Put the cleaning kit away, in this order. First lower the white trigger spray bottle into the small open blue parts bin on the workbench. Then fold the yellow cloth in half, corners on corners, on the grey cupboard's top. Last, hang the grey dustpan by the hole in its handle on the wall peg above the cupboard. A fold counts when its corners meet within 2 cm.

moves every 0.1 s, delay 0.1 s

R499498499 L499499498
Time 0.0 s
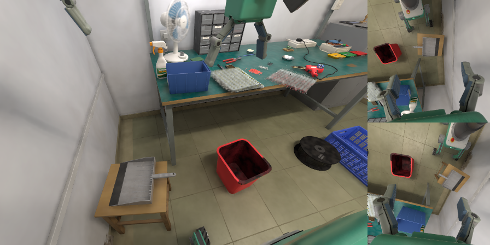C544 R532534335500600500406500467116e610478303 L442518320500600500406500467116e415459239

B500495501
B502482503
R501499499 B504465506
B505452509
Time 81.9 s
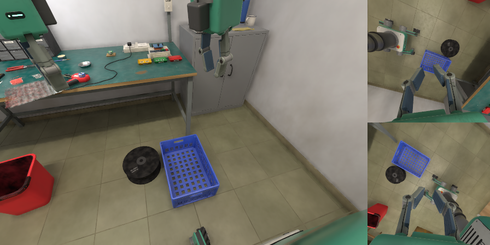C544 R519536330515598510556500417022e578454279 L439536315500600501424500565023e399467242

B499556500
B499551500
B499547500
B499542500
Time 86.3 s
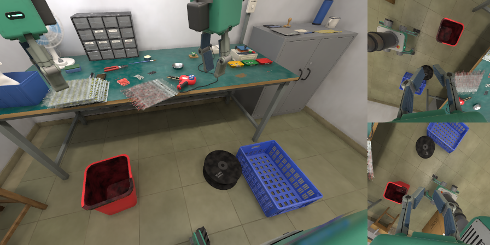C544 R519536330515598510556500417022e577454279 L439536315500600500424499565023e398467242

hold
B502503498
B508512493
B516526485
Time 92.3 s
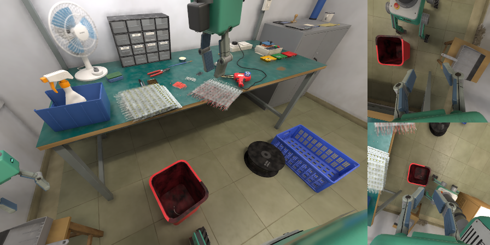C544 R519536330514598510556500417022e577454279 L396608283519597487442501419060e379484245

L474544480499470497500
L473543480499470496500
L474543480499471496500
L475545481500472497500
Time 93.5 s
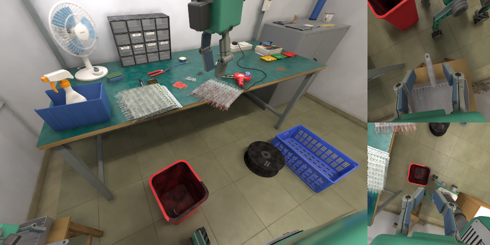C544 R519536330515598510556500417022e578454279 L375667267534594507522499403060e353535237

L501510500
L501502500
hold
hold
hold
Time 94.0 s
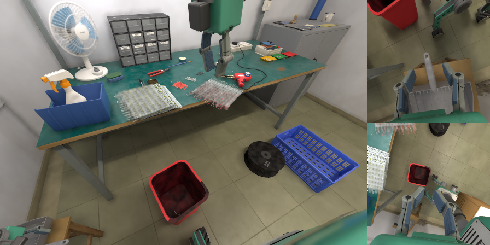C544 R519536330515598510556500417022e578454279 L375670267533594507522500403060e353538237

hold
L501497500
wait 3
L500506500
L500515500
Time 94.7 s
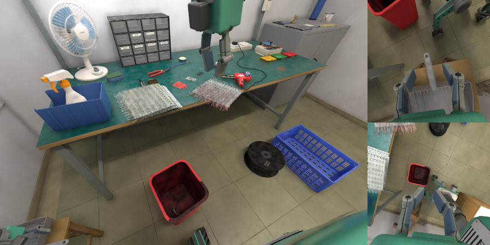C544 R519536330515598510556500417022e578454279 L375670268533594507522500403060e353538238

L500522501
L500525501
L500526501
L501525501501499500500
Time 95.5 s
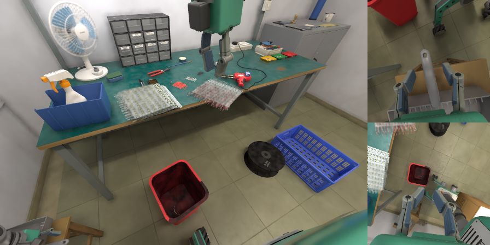C544 R519536330515598510556500417022e578454279 L374688268534594508523500403060e355556238

L501498500
L501498499500500500460
L501498500500500500460
L501498500500500500460
hold
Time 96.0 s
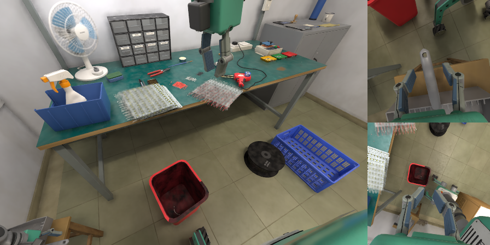C544 R519536330515598510556500417022e578454279 L375688269534594508523500403060e355556238

L500498499500500500460
L500498499500500501470
hold
hold
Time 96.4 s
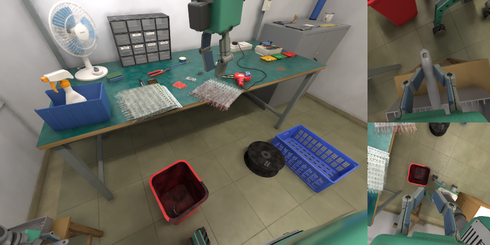C544 R519536330515598510556500417022e578454279 L374688268533594508523500403023e355556239

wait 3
L501498500
hold
hold
Le498503494
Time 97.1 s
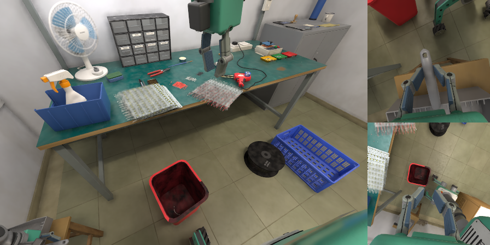C544 R519536330515598510556500417022e578454279 L375688268533594508523500403023e355556239

hold
Le497505491
Le497505490
L500496500500500499500e495506485
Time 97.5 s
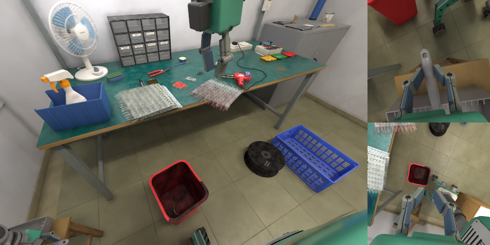C544 R519536330515598510556500417022e578454279 L375688268533594508523500403023e354557235

L500488500501500495500e493502481
L500478499502500491500e490497474
L500466500503500487500e488493466
L500460499504500485500
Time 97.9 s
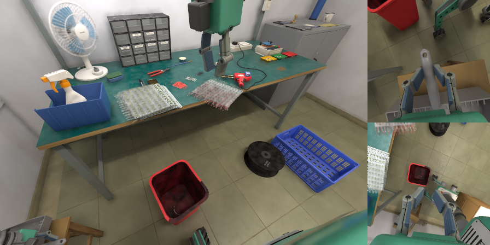C544 R519536330515598510556500417022e578454279 L374681268543590510523500403023e350556225

L500456500504500484500
L501457500504501483500
L502457501504501483500
L503459500504500483500
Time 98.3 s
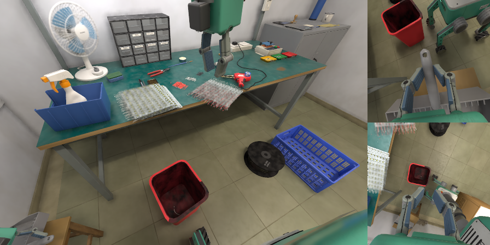C544 R519536330515598510556500417022e578454279 L374664269563576514522500402023e347553213

L504461500504500483500
L505463501504500483500
L505465501504500483500
L506467501504500483500
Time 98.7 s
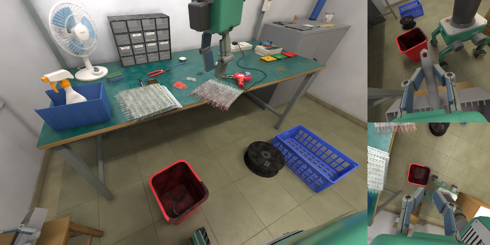C544 R520536330515598510556500417022e578454279 L376650269580557519522500403023e346552208

L507469501504500483500
L508471501504500483500
L509473502504500484500e501508500
L509473501504500484500
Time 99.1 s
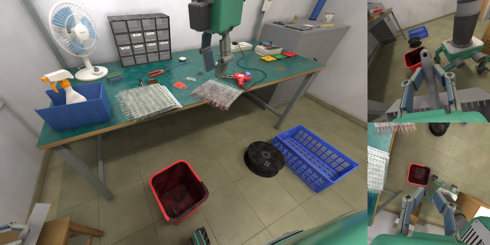C544 R520536330515598510556500417022e578454279 L378640270590538521522500403023e346553207

L509468501504500483500
L508460501504500483500
L505451500504500483500
L503443501504500484500
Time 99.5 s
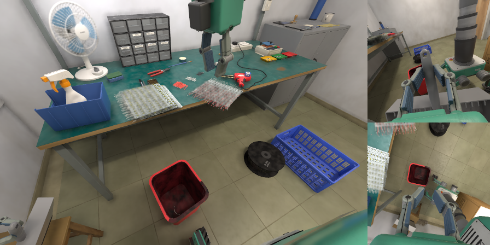C544 R520536330515598510556500417022e578454279 L381623270597510523523500403023e346553205

L502440503504498486500
L501439507503496488500
L500441512503492491500
L500443517502488494500
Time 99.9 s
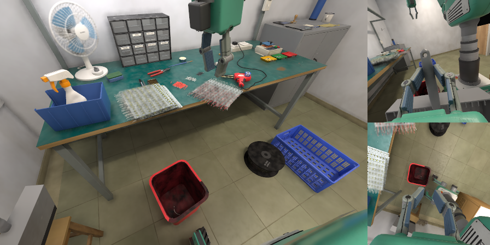C544 R520536330515598510556500417022e578454279 L381603272596494527527500404023e346549199

L499446522501484497500
L499447525501481499500
L499448527501480499500
L499449527500480499500
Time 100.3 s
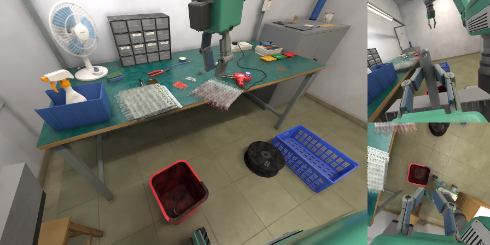C544 R520536330515598510556500417022e578454279 L381581282587490548548501412023e346544186

L498450528500480500500
L498450528500480500500
L498450528500480500500
L498450527500480500500
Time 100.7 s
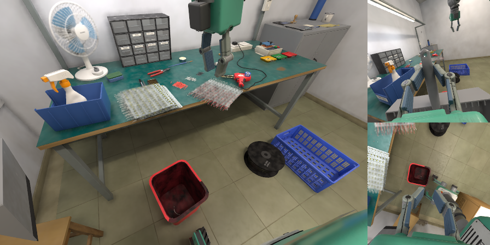C544 R520536330515598510556500417022e578454280 L380559295569490572572500431023e349542174

L498450527500480500500
L498449527500480500500
L499449528501481500500
L499453525501482500500
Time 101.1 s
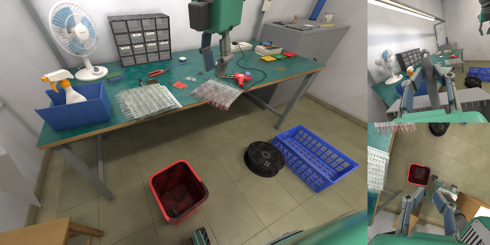C544 R520536330515598510556500417022e578454280 L378539306547489588588500453023e349541174

L499467517500487500500
L500482509500493500500
L500489505500496500500
L500490504500496500500
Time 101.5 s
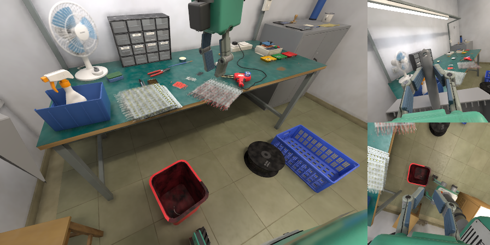C544 R519536330515598510556500417022e578454279 L378531311535489593594500465023e348540177

L501489504500497501500
L501489503501497501500
L500489504501497500500
L500489504500497500500
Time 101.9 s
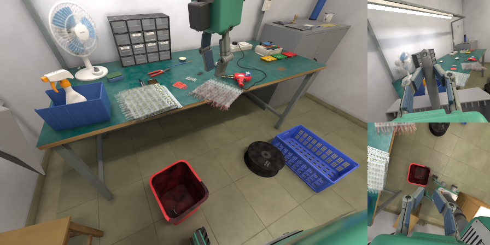C544 R519536330515598510556500417022e578454279 L377527313531489595595500469023e348539179

L501490504500497500500
L503491503500497500500
L503491503500497500500e498499505
L501489504501496500500e498500506
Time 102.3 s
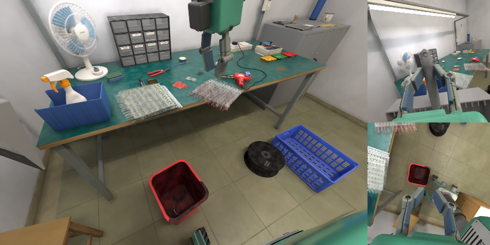C544 R519536330515598510556500417022e578454279 L378525315528490596596500472023e347538180

Re498501501 L499475511501491500500e496511518
L498459519501485500500
L498448527499479499500
L497436532499475499500
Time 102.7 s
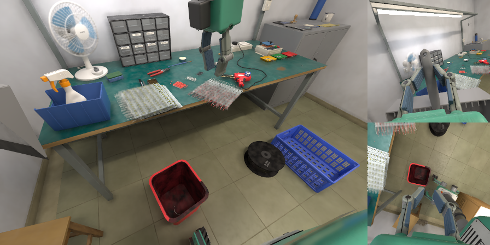C544 R519535330515598510556500417022e578454280 L377515321514489598599501486023e346539189

L497435532500475499500e497501573
L498440528502478499500
L499447523502481500500
L500453521501482500500
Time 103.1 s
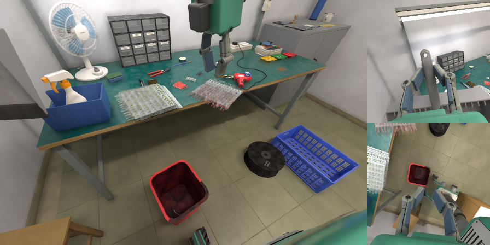C544 R520536330515598510556500417022e578454279 L375493333483490598599500517023e346538216

L500460517501485500500
L501470512502490500500
L501481505502494500500
hold
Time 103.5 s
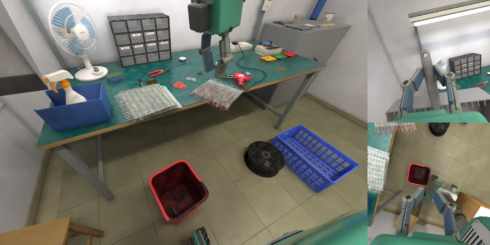C544 R519536330515598510556500417022e578454279 L375482339468489594595500533023e350532230

hold
hold
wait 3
L502497498
hold
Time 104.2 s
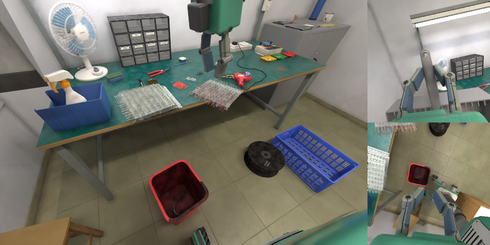C544 R519536330515598510556500417022e578454279 L374481339467489594594500533023e350532230

hold
hold
B499498501
B495489504
B490475508
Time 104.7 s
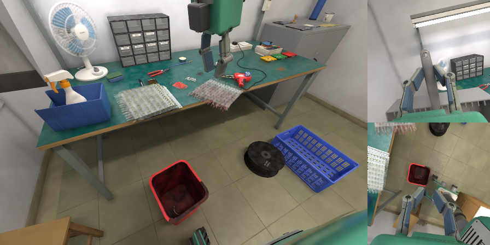C544 R519536330515598510556500417022e579454279 L375482338467489594594500533023e351532230

B484460512
B480449515
B478443517
B478444518
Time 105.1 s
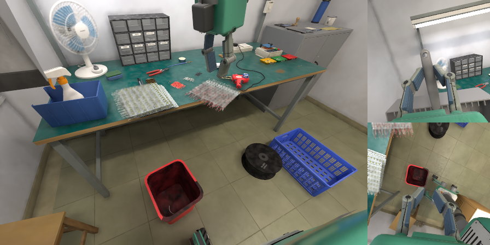C544 R522536331515598510556500417022e586454280 L377482339467489594594500533023e357531232

L501498500 B480450516
B484461513
B489474509
B495489503
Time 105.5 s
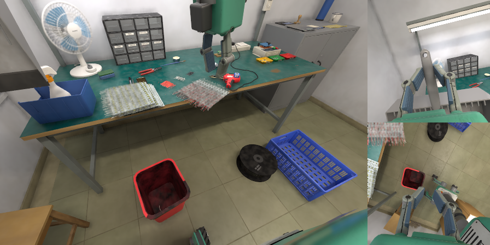C544 R519536330514599510556500417022e576454279 L375480339467489594594501533023e348532230

B499495494
B500491482
B499481469
B498470457
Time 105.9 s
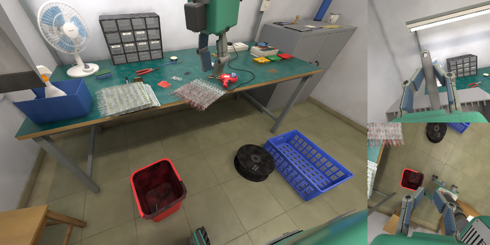C544 R519536330516598510556500417022e581454279 L373482338467489594594499533023e353532232

B498462446
B497456436
B496453427
B495451422
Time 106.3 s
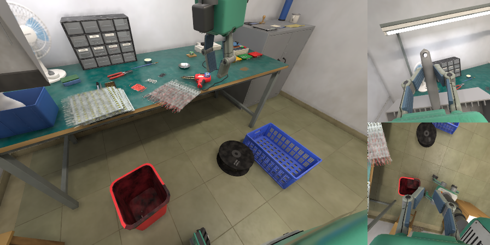C544 R521536331515598510556500417022e585454278 L377481339467489594594500533023e355531237

L499498496500500500500 B495450419
B494450418
B494451419
B495452423
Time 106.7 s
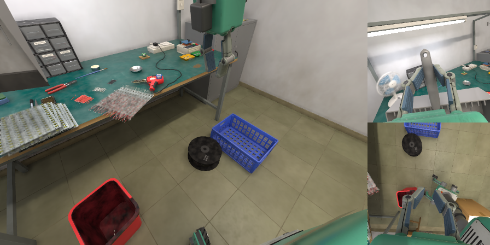C544 R520536330514598510556500417022e583454277 L375481339467489594594500533023e353532235

B496455429
B497460436
B497466446
B498474458
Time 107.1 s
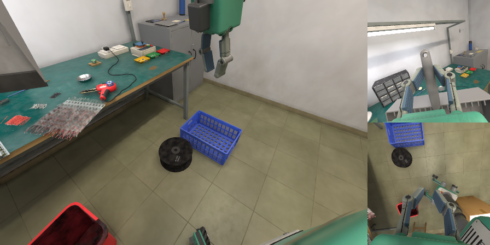C544 R519536330514599510556500417022e577454278 L375481338467489594594500533023e349532229

B499481470
B500490483
B501496492
L495499497 B504497490
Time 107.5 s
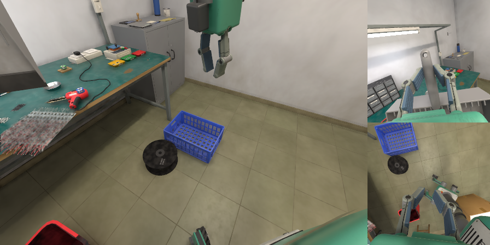C544 R518536330514599510556500417022e575454278 L374481338467489594594500533023e348532229

B508493481
B513488470
B518483460
B523480450
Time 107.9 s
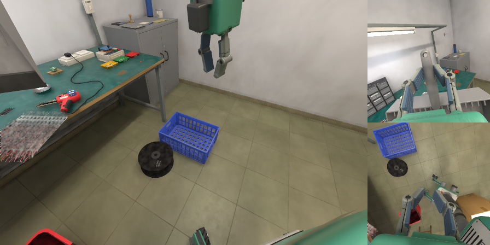C544 R520536330515598510556500417022e581454280 L374482339467489594594500533023e352532235

B526477441
B529474433
B531472427
B533470422
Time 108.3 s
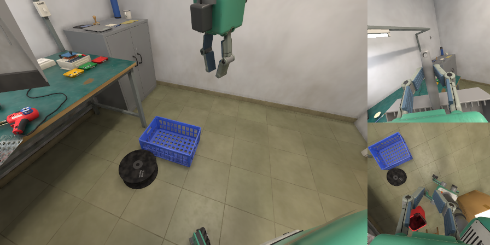C544 R520536331514598510556500417022e582454280 L376481339467489594594500533023e352531238

B535468418
B536467415
B536467414
B535466414
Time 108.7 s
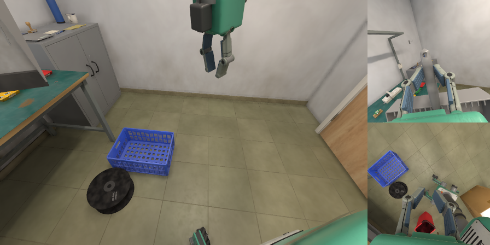C544 R520536330515598510556500417022e582454279 L375481339467489594594500533023e353531238

B535467417
B534468420
B532471424
B529473430
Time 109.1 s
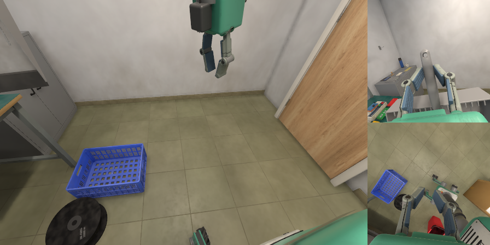C544 R520536330514598510556500417022e581454279 L375481339467489594594500533023e352531236

B526476438
B523480446
B519484456
B515487465
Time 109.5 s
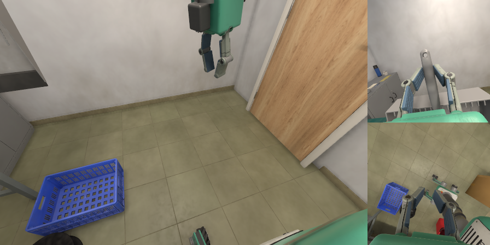C544 R519536330514599510556500417022e578454278 L375481338467489594594500533023e350532233

B511491476
B506495486
B503498495
B505500500
